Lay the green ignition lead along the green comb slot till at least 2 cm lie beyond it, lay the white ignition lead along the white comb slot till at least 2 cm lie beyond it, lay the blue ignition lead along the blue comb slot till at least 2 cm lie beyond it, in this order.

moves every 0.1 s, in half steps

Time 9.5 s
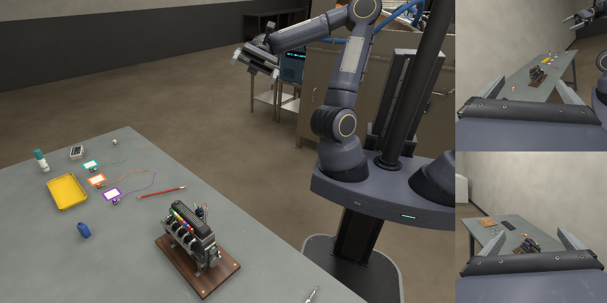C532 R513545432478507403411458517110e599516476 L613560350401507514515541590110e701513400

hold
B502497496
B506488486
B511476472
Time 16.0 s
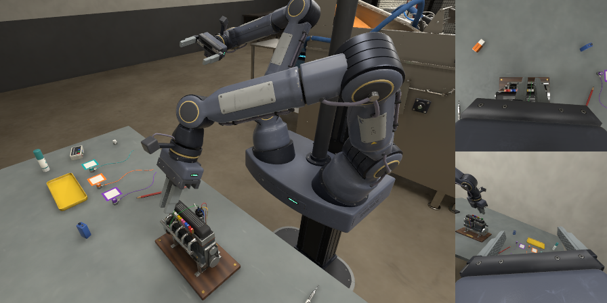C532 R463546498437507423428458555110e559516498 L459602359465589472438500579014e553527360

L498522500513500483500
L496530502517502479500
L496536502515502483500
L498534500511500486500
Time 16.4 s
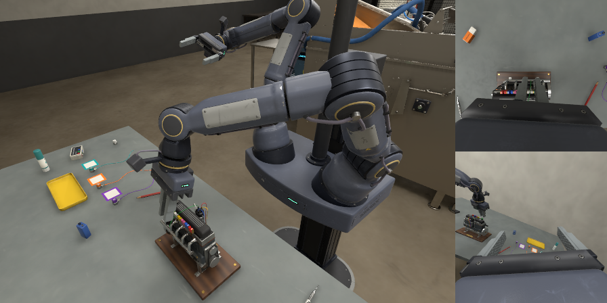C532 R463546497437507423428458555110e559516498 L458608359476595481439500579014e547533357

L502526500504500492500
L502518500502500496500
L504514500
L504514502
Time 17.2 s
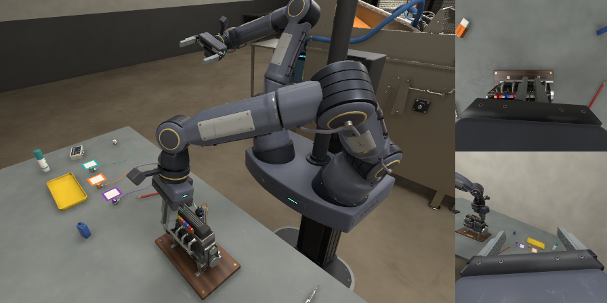C532 R463546497437507423428458555110e559516498 L458615360480597484439500579014e544536356

L504500500
hold
hold
hold
L502498500500500500486
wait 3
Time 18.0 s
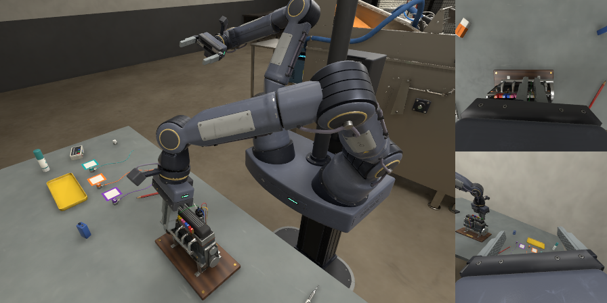C532 R463546497437507423428458555110e559516498 L458615359480597484439500579004e544536356

hold
hold
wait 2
L502494500
L502488500
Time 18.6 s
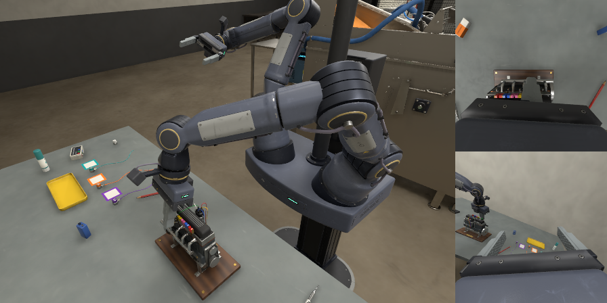C532 R463546497437507423428458555110e559516498 L458615359480597484439500579000e544536356

L504480502
L504476504502498500500
L502476504502490500500
L500482506500482500500
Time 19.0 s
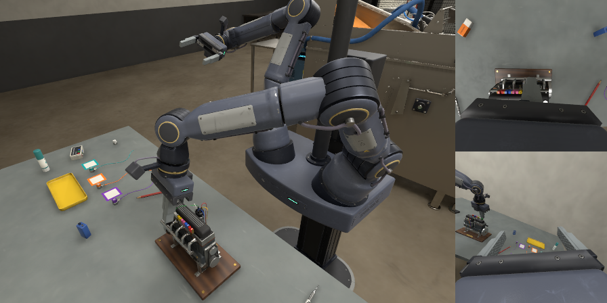C532 R463546497437507423428458555110e559516498 L458611360480597484437500577000e545535357

L498490508498478500500
L498496510498478500500
L498500508500484500500
L498502506
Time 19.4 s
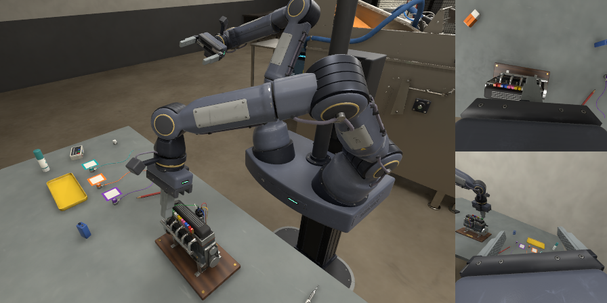C532 R463546498437507423428458555110e559516498 L457610362483597481426500567000e542535360

L500502504500498500500
L502500502
hold
hold
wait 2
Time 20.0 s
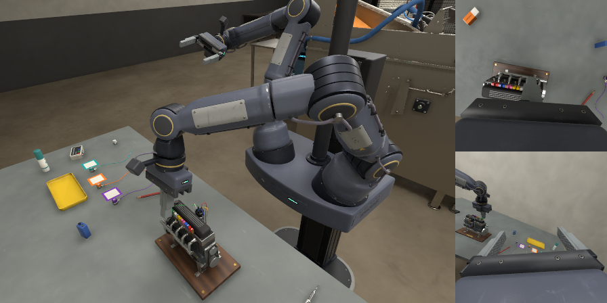C532 R463546497437507423428458555110e559516498 L457610362483597481425500567000e542535360

L502504500500500502500
L502510500
L502514500498502502500
L500514500498508504500
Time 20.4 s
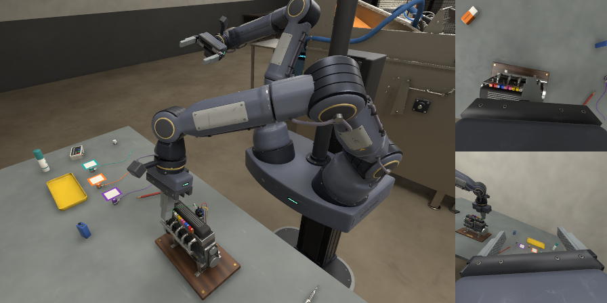C532 R463546497437507423428458555110e559516498 L457612362482597481425500567000e541535360

L498508502496518508500
L498504502492526510500
L498500502489528512500
L498500502491526512500
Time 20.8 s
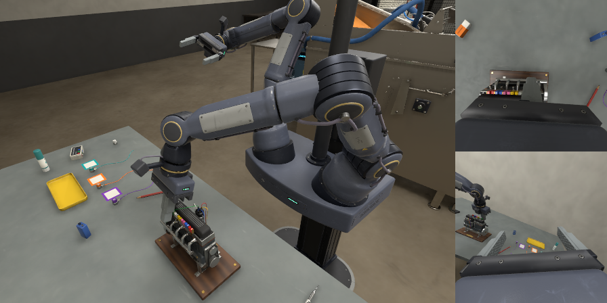C532 R463546497437507423428458555110e559516498 L456614363475594479436500576000e544534359

L500498502494520508500
L500498502498512504500
L502498500500506502500
L502498498500502502500
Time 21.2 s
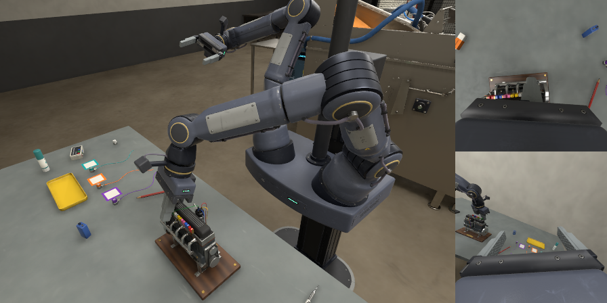C532 R463546497437507423428458555110e559516498 L455614363467592479446500584000e546533358

hold
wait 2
L502498500500500500513
hold
hold
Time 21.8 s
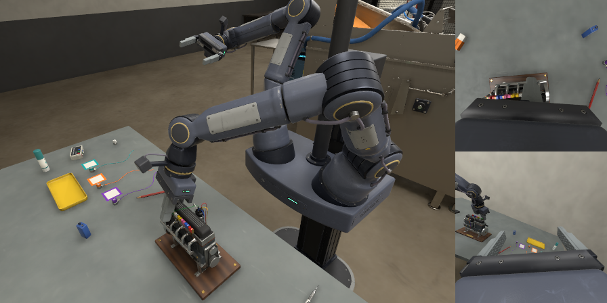C532 R463546497437507423428458555110e559516498 L455614363467592479446500584003e546533358

hold
hold
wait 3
R498502492504500498460 L500488498
R493510480512498497460 L498476496
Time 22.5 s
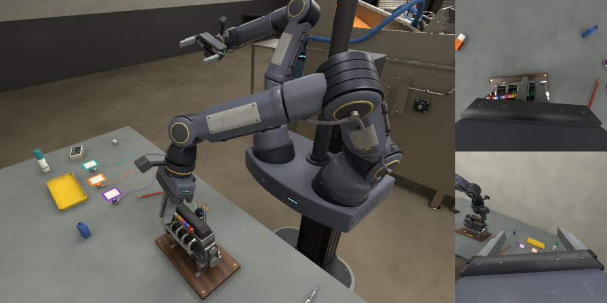C532 R462546497437508423428457555110e559516498 L455613363467592479446500584013e546533358

R486520461520498493460 L496462496
R478528447528498489500 L498452494
R473532437535498487500 L510446496498498504500
R473534435537498486500 L528450495494494508500
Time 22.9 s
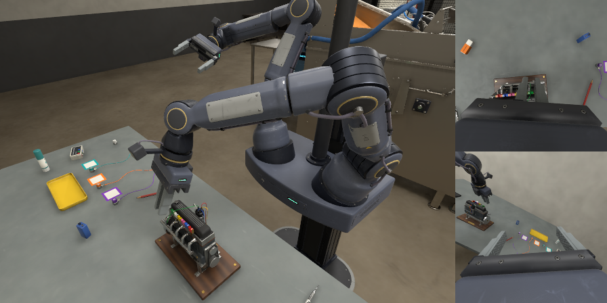C532 R458551488439524425424454546106e560516494 L455605361467592479446500584013e549531358

R471538429537498486460 L558456491489494514500
R469542423537498486460 L583462478485494521500
R470546419531500485460 L594474464485496525500
R470552415527500487460 L596482456483500525500
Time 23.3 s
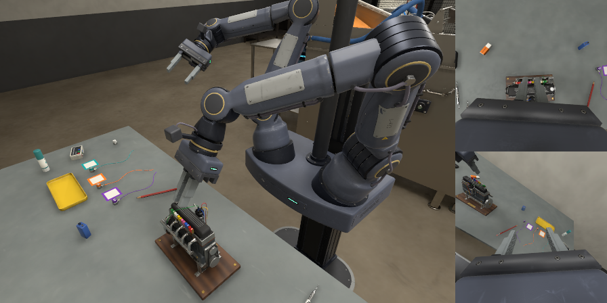C532 R451561470445552435418452531056e557514490 L470596357455583468442500582013e568520361

R472558413516500493460 L594488452483504527500
R478556413504502496466 L590492454483506527500
R496558410496504496500 L588494456485510525500
R516556407492508494500 L580496459487512521500
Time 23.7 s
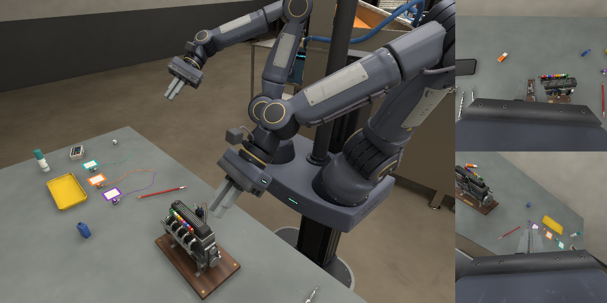C532 R446571454447559439416454528006e551512492 L487595348440570462445499584013e592514367

R532550407490510492500e494500506 L566498465487512517500
R542548408488510489500 L551500474489510514500
R550546410487512487500 L535500483494508510500
R554544416487512487500 L521500489496504506500
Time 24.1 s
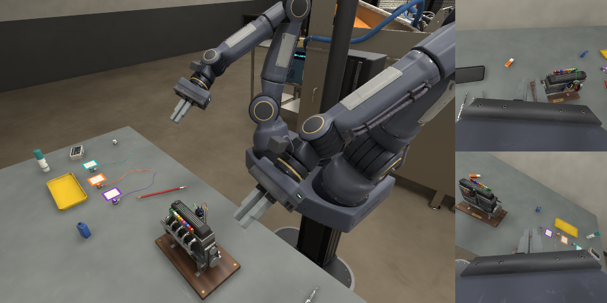C532 R454584431447558438415463538005e549512495 L500594342428558462453500588013e604513373

R543532440490510492500 L508500496
R530522459492506494500 L502500500
R523516469492504494500
R521516471494504494500
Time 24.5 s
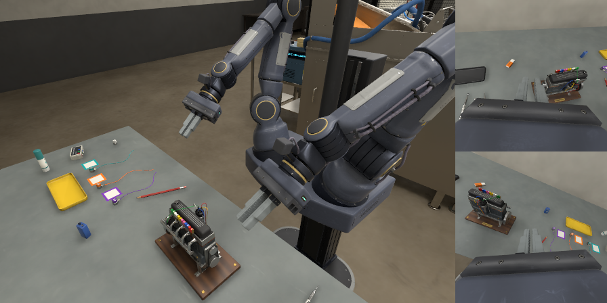C532 R461589421446557438416470545005e541512500 L501595341428557462453500589013e605513373

R523516471496504494500e432506543
R530522459494506494500e400508538
R543536440490510490500
R547540422484514489500
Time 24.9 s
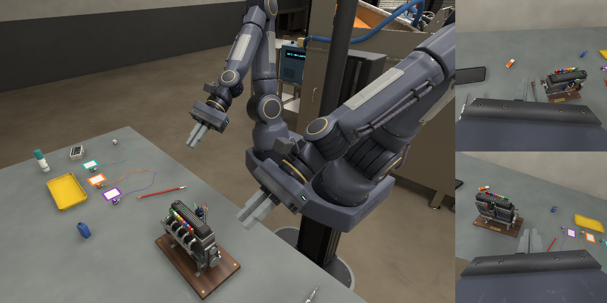C532 R468595412447558438417477551005e521513506 L501594341428557462453500588013e605513373

R552546414485514487500
R548548414485514487500
R542554414485514485500
R528560417487514487500
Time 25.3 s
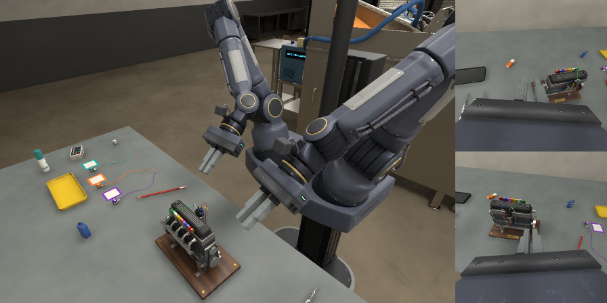C532 R477605394446556438421491561005e489518482 L501595341428557462453500588013e605513373

R513564421488514489500
R499564432492512492500
R492560448496512494500
R490548462500512496500
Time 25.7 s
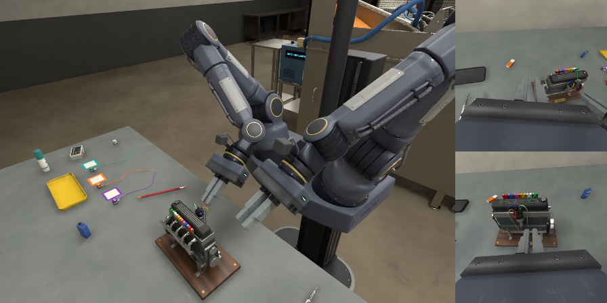C532 R478619379444557440427500568005e474531456 L501595341428557462453500588013e605513373

R489530474502508498500
R491516484500504500500
R494506492 L502498502
R496500498
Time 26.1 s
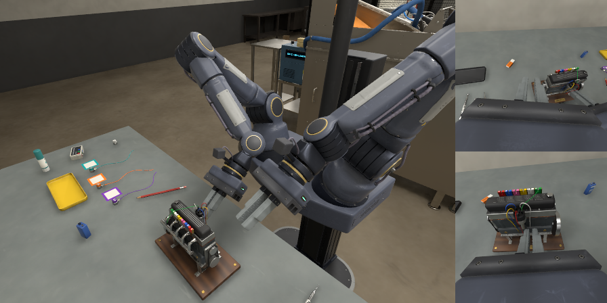C532 R476624374442557443430500571005e472536449 L501595341428557462453500588013e605513373

R498498500
hold
hold
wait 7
L500500504
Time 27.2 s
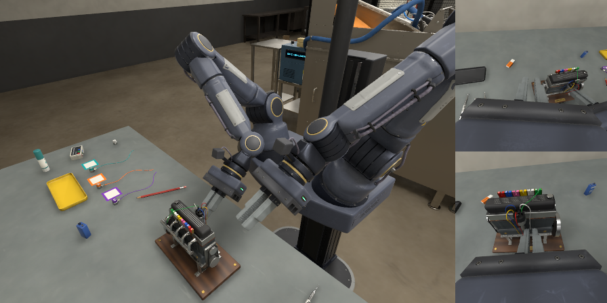C532 R476624374442557442430500571005e472536449 L501595341428557462453500588013e605513373

hold
hold
L502498502
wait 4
R498500500
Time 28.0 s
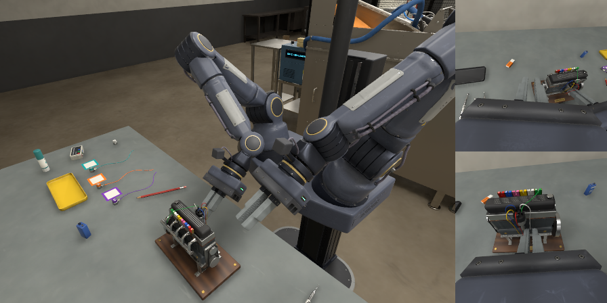C532 R476624374442557442430500571005e472536449 L501595341428557462453500588013e605513373

R494500496
R492500494
R494498494
R494498494
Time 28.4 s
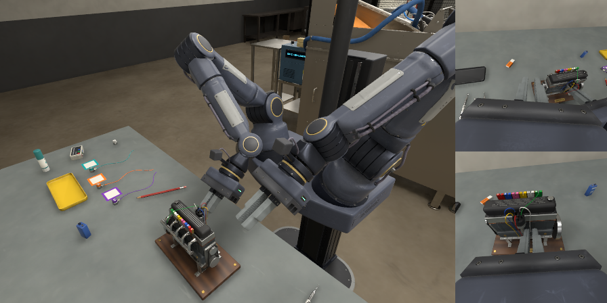C532 R475624372442557442430500571005e472536449 L501595341428557462453500588013e605513373

R494498496
R496500496
R496498498
R498498498
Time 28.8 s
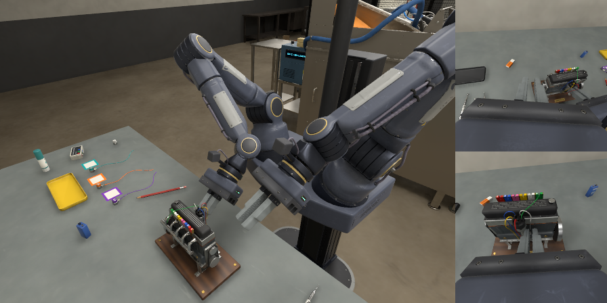C532 R473624371442557442430500571005e472537449 L501595341428557462453500588013e605513373

hold
hold
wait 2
R502498502502500500495
hold
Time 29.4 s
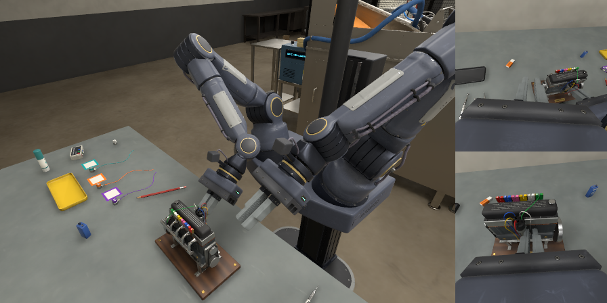C532 R473624371442558443430500571005e472537449 L501595341428557462453500588013e605513373

hold
R500500502
hold
hold
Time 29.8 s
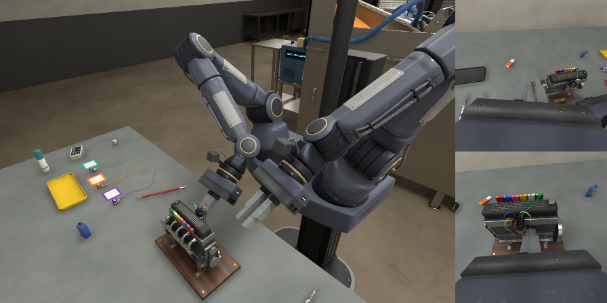C532 R473624371442558443430499571000e472537449 L501595341428557462453500588013e605513373

R502498504500496502500
R504498508504492502500
R503496514508484504500
R503494520512476509500
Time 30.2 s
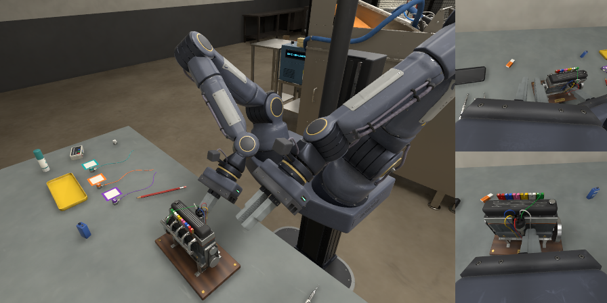C532 R473624372444558441426496567000e472535451 L501595341428557462453500588013e605513373

R501490524515468513500
R501486524515466513500
R499484522515466513500
R499480520515466513500
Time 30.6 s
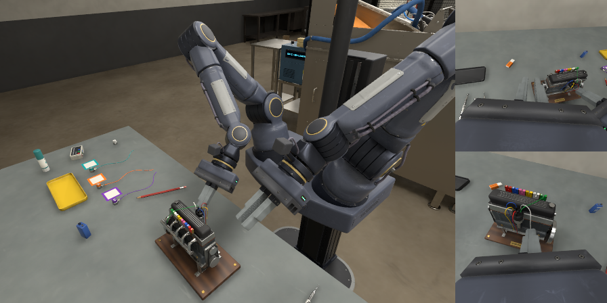C532 R473621377453561435413483546000e474530462 L501595341428557462453500588013e605513373

R497478520515466513500
R497476518513466513500
R493474514513466513500
R494476510513466515500
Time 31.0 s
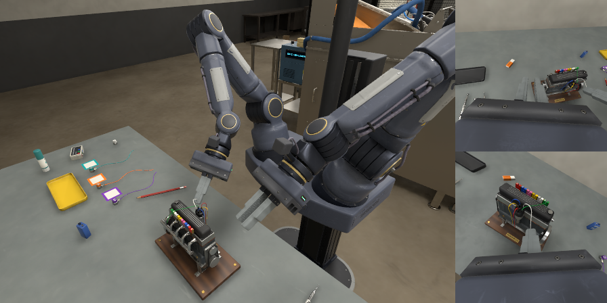C532 R473617380463563432407471524000e480523473 L501595341428557462453500588013e605513373

R492476504513466515500
R492476500511466515500
R492476498509466514500
R490478496511464515500
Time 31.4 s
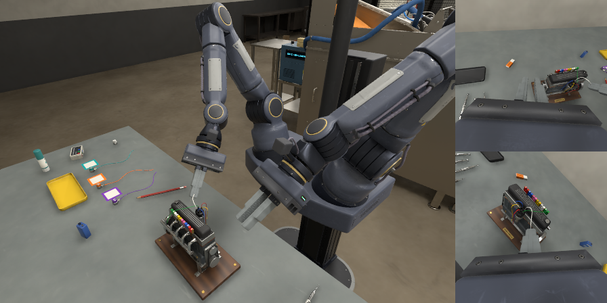C532 R471612380473566430408460498000e487519478 L501595341428557462453500588013e605513373

R490478494511464515500
R490478490509464516500
R490480490507466516500
R488484491507466516500
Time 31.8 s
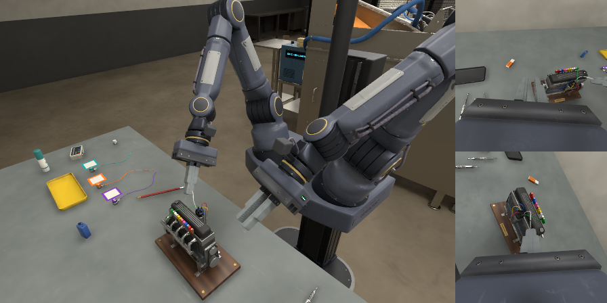C532 R468608378485569429419450469000e496514474 L501595341428557462453500588013e605513373

R488490491507466516500
R490492490507466516500
R491492488507466516500
R491492486505464516500
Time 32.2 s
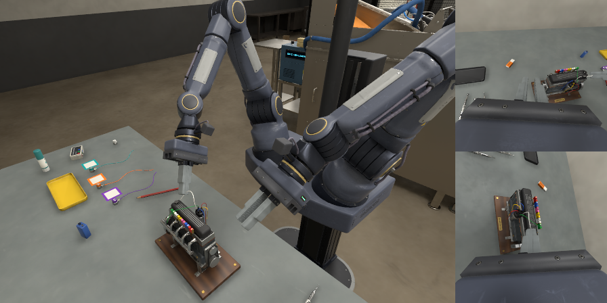C532 R466606375495572430436444447000e496515471 L501595341428557462453500588013e605513373

R489494483505464516500
R487492481503464516500
R489492481503464514500
R491494482503466514500
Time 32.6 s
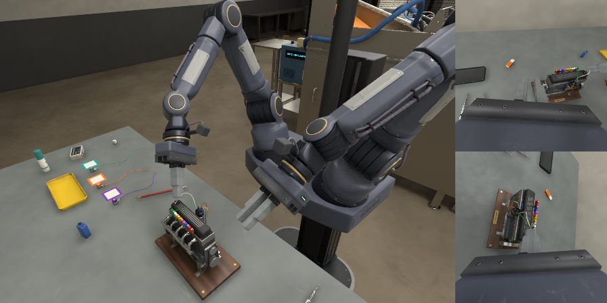C532 R463604371505574433460440431000e492517467 L501595341428557462453500588013e605513373

R493496482503464516500
R493498482501464516500
R493500482501464516500
R493502480499466516500
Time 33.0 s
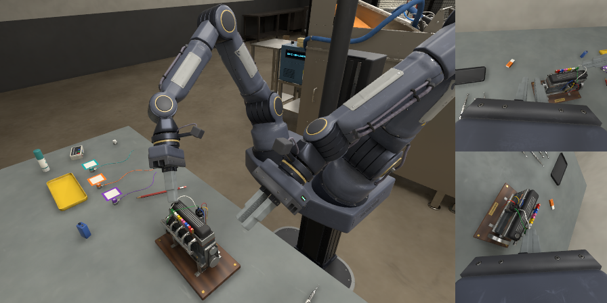C532 R461604368513576436483438423000e488520462 L501595341428557462453500588013e605513373

R493506480499464516500
R495510480499464516500
R495514482499464516500
R497516482499464514500
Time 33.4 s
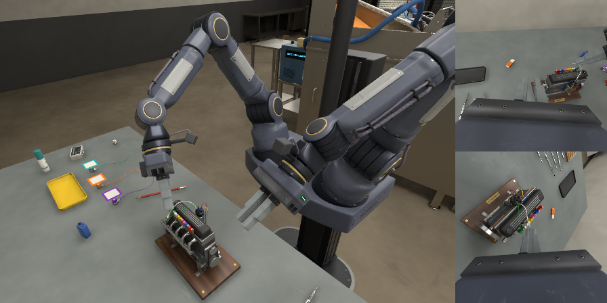C532 R460607362521578441515438423000e483524456 L501595341428557462453500588013e605513373

R499514486499466514500
R498514490499468514500
R500510496498474510500
R502506498498484506500
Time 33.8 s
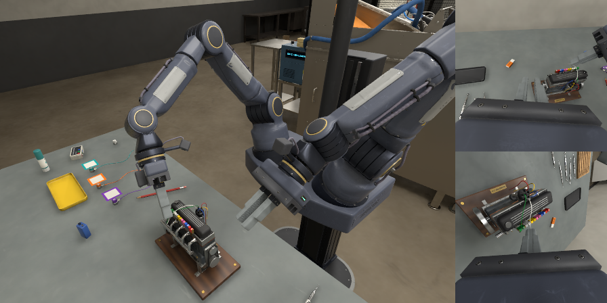C532 R459610360527580446538440430000e479528452 L501595341428557462453500588013e605513373

R502502500500492504500
R502502500500496502500
hold
hold
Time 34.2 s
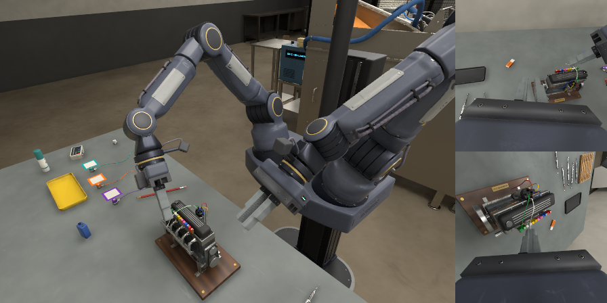C532 R459611359528580447542440432000e479529451 L501595341428557462453500588013e605513373

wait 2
R500502502
R500506502
R502510502
R502510502
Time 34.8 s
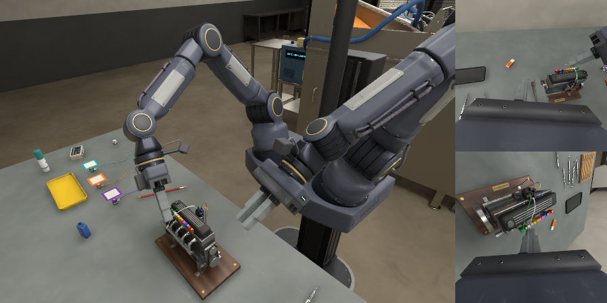C532 R459612359528580447541440432000e478530451 L501595341428557462453500588013e605513373

R500508500
R498506498
R498506496
R498504496
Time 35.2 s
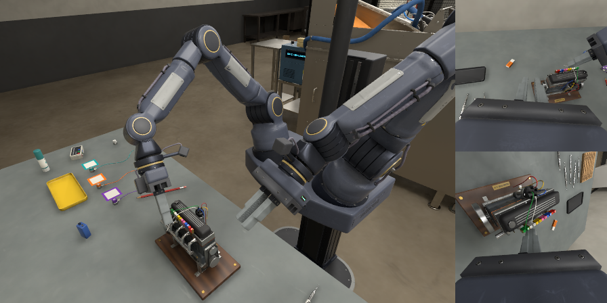C532 R459614359528580447541440432000e477531450 L501595341428557462453500588013e605513373

R498500498
hold
hold
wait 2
R502500500500500500510
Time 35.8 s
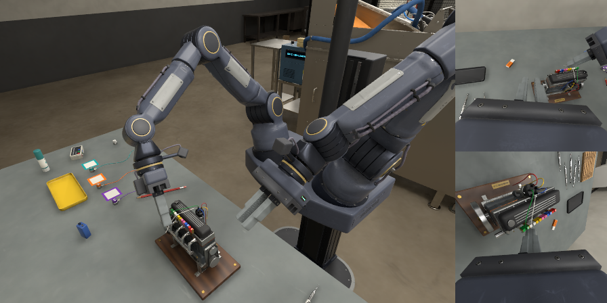C532 R458614358528580447541440432000e477531450 L501595341428557462453500588013e605513373

R502500500500500500507
hold
hold
R500498502
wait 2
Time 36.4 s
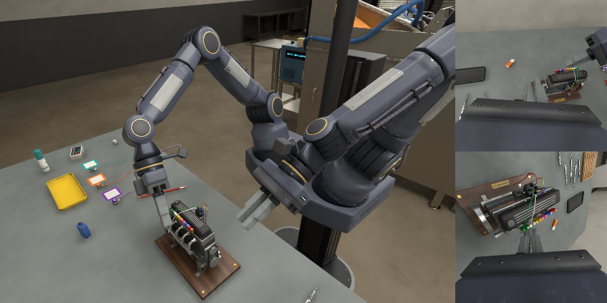C532 R458614358528580447541440432004e477531450 L501595341428557462453500588013e605513373

R502498502
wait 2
R498490504 L500504508500500500495
R492482510 L495510518500498502500
R487474513500502500500 L488522536500496502500
